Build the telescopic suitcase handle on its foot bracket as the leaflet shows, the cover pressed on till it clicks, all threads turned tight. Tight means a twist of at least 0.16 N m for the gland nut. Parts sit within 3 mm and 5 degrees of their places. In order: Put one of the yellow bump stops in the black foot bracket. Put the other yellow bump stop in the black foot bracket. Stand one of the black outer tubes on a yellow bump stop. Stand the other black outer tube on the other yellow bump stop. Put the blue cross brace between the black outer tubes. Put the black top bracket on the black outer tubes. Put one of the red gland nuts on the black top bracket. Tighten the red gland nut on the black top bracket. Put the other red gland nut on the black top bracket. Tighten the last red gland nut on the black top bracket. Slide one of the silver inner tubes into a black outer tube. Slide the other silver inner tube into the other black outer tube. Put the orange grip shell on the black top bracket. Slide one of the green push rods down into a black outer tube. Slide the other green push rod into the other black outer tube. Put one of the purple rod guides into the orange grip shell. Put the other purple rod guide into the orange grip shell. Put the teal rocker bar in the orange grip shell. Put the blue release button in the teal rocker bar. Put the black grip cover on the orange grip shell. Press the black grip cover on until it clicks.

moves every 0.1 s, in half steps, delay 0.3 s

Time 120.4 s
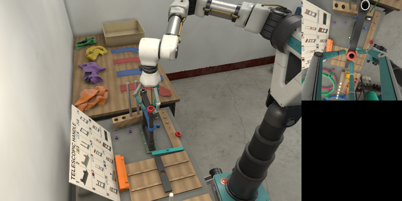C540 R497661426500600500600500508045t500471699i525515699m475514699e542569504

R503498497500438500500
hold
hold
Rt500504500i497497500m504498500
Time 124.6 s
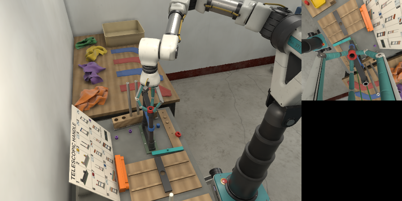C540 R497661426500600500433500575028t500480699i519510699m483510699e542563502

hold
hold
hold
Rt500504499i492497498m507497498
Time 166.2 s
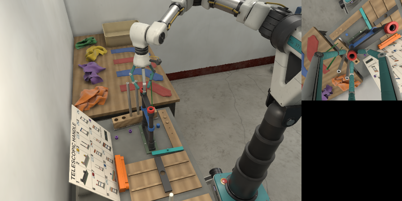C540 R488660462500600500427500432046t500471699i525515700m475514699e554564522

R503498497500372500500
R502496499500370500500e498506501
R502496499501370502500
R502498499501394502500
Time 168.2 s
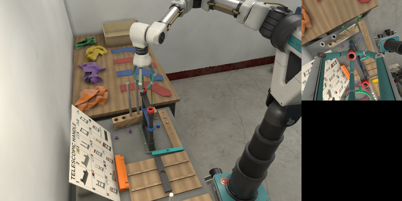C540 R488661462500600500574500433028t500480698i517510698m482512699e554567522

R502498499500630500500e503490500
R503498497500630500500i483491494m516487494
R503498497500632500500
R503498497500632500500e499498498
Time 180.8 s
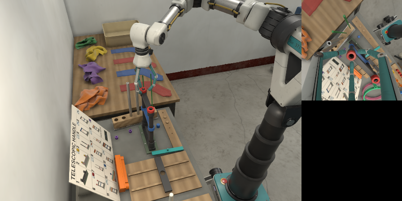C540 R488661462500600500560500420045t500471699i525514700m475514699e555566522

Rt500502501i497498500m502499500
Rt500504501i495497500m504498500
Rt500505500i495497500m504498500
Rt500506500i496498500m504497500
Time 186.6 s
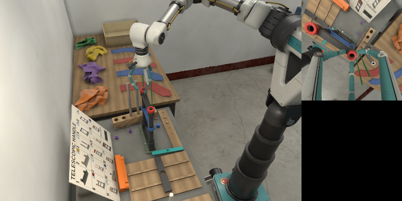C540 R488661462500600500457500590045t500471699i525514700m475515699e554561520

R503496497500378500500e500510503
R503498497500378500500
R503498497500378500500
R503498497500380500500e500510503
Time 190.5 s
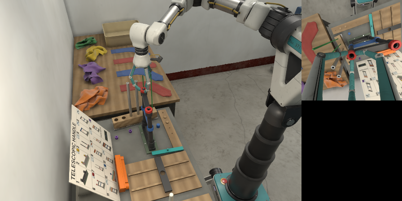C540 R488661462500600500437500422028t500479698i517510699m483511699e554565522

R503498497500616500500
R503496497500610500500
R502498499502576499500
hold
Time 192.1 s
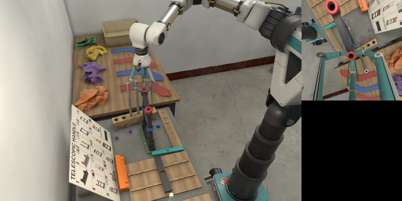C540 R488661462501600500425501566027t500479698i517506699m484513698e554563521

R502498499500576500500i483497494
R503498497500568500500i485498495m512481493
hold
Ri486500496m511478493
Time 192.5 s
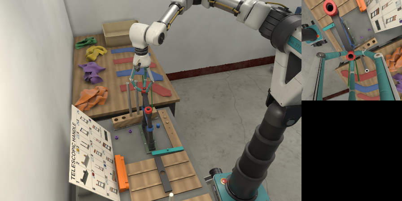C540 R488661462501600500431501572026t500478698i515506698m483512699e554562520

hold
hold
R500498497501492502500
R500498497501484502500t500510497i490500497m508483495
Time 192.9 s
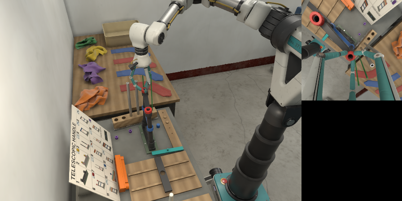C540 R488661462501600500454501589026t500478698i514506698m484513699e554561520

R503498497500486500500t500504499i497500499m503494499
R503498497t500499500i501500500m500501500
Rt500499500i502500500m500501500
Rt500498500i502501500m499501500
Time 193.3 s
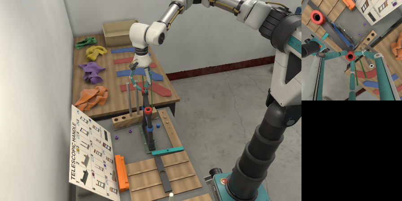C540 R488661462500600500450500587026t500477698i513507698m483513699e554561520

Rt500498500i502501500m498500500
Rt500495500i505504500m495501500
Ri508506501m495501500
Rt500498500m496500500
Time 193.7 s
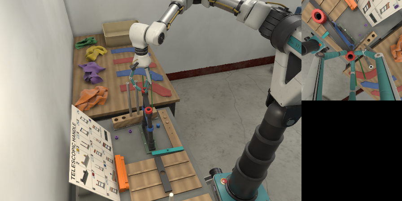C540 R488661462501600500447500585031t500475699i516507698m482515699e554562520

Rt500500501i504503501m497499500
Ri502502501
hold
hold
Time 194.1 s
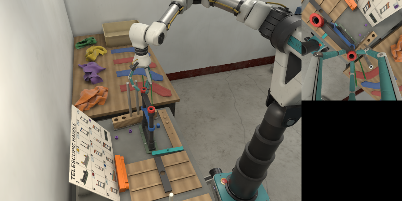C540 R488661462501600500448501585043t500471699i523513699m477516699e554562520

hold
hold
R502478499t500502500i498499500m501499500
R500460500500496500500t500505500i495498500m503498500
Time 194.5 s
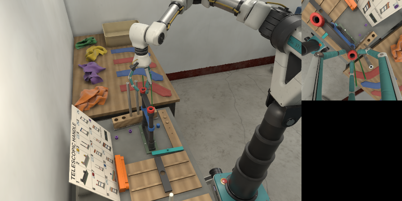C540 R488661462501600500448501585045t500471700i525514700m475515699e554562520

R488452507498488501500t500505500i495498500
R474458518500476500500t500504500i497498500m503498501
R457466529500466500500t500501500m500500501e495492491
R448474534501458502500t500505498i493496498m506496498
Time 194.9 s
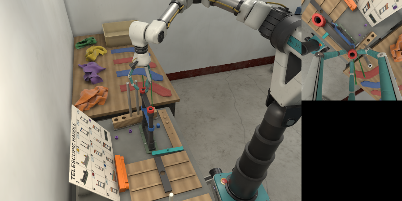C540 R488658462501600500447501585041t500474700i523513700m476514699e554561521

R445478534501456502500t500501500i499500500m502499500
R446480535501454502500
R446480535500454500500t500498501
R448484534500456500500
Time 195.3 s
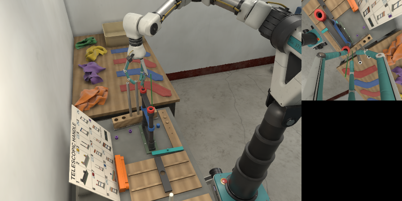C540 R481652467500600499432501573032t500478699i518511699m479512699e554559519

R460498527500466500500i501500500
R475514517501478502500
R491524508
R498522501501496502500
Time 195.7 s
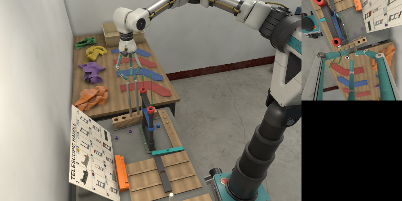C540 R471649474501600499414501551032t500478699i519511699m480511700e551561516

R502516499
R503510497
R503504497
hold
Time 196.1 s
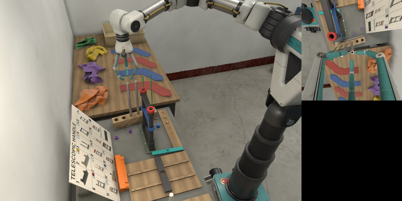C540 R467652476500600500410501543032t500478699i519511699m480512700e550563515

hold
hold
R503508497
R502520496e496506495
R502532496
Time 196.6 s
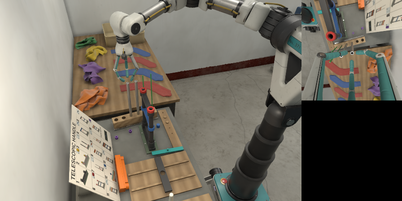C540 R467654476500600500409500542032t500478699i519511699m480512700e549564515

R500534497
R503534497
R503528497
hold
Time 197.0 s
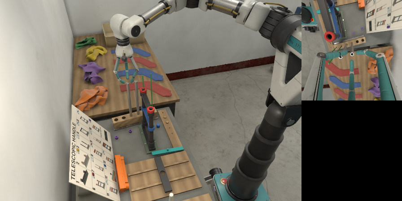C540 R467657476500600500409500542032t500478699i519511699m480512700e549565514

R503504497
hold
Rt500503500i498499500m503498500
Rt500508500i493496500m508495500
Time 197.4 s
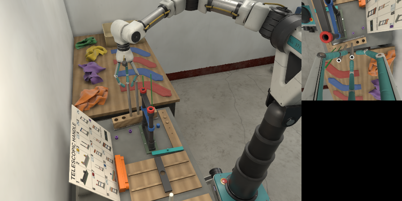C540 R467663476500600500409501542032t500478699i519511699m480512700e548567514

Rt500501499i498499499m503498499
Rt500506498i492495497m508496497
Rt500504500i497498500m504498500
Rt500502501i499499501m502499501
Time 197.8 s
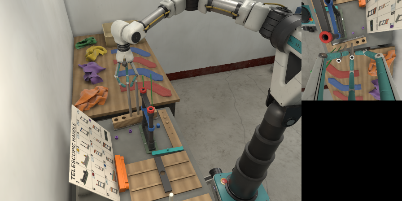C540 R467663476500600500409500542021t500483699i515509699m485508700e548567514

Rt500502501i503502501m497502501
Ri497499500m503498499
Rt500505498i492496498m508495497
Rt500501500i500500501m501499500
Rt500502499i498499499m502500499
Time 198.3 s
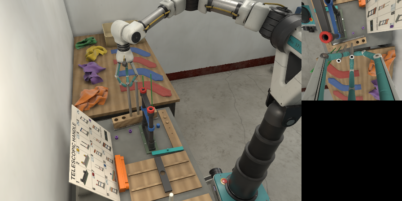C540 R467663476500600500409500542016t500486699i513507699m488507699e548567514

Rt500506499i493496498m507497498
Ri493496497
hold
Ri493496497
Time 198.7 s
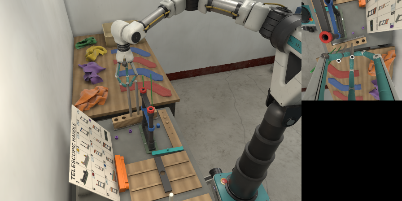C540 R467663476500600500409500542013t500488699i512507699m489506699e548567514

Rt500504498
hold
hold
R505484496
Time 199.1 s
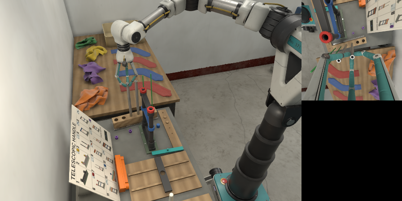C540 R467663476500600500409500542011t500489699i512507699m490506699e548567514

R506466495
R507444497
R506426498
R503406497e510462500
R503390497e509454495
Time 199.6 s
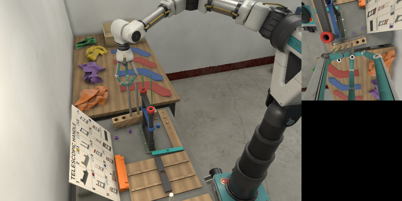C540 R467661476500600500409500542011t500489699i511507699m490506699e549567514

R503380497e509452492
R505376496t500504499m507498497e508456491
R503378495500498500500e506458488
R505378491e506458485
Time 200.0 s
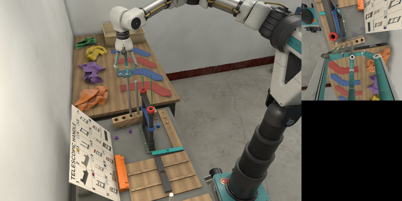C540 R467646476500600500409500542011t500489699i511507699m490506699e551560515

R510378484502494499500e505456481
R517378479502492499500e505454478
R522378467500488500500e508454478
R527382457500484500500e506456475
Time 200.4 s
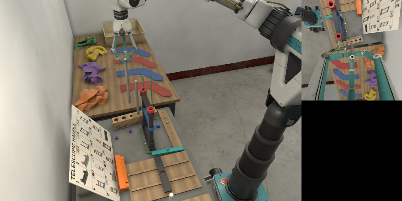C540 R468624475500600499409500542011t500489699i512507699m490506698e552551513

R536394446500478500500e506458475
R540408435503474500500
R547428424502470499500
R550446419500466500500
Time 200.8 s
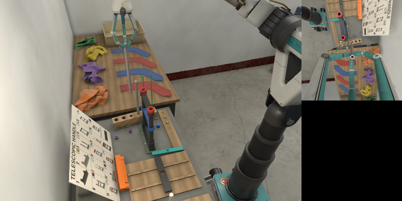C540 R471603470500600499406500535011t500489699i512507699m490506698e554542510

R556470414500464500500
R558486412500462500500e501488489
R557494411500462500500e499490486
R555498412500464500500e496490483
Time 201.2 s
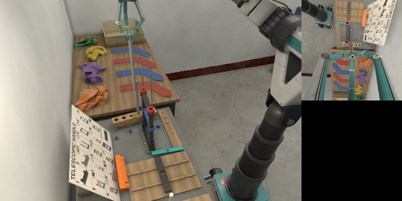C540 R478589458500600500402500518011t500489699i512507699m490506698e555536505

R550500419500468500500e493494482
R546500427499470498500e493496482
R541500436499474498500
R534502447499478498500
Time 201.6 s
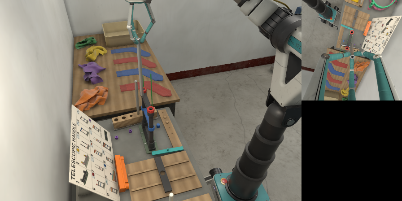C540 R488587442499600501400499494011t500489699i512507699m490506698e555533502

R527502460500484500500
R522500470500488500500
R515500480500492500500
R510498487
